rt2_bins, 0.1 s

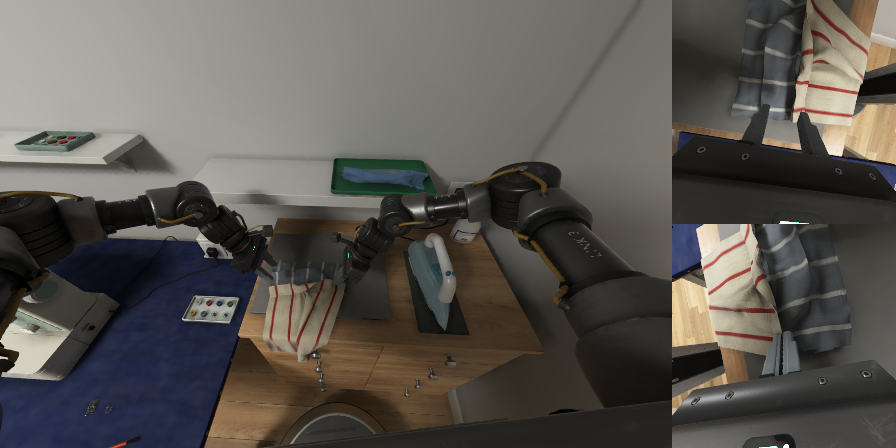R 493 -44 917, -6 48 -87, 98 -14 -15, 2. L 524 156 950, -6 -40 -91, -99 15 0, 40. Base. Head -5 45. Camera 131 -7 1526, 70 -6 -71, -9 -100 0

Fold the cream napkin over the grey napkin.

0 130 127 125 132 133 127 249 128 128 128 128 128 128 163 128 128 128 128 128
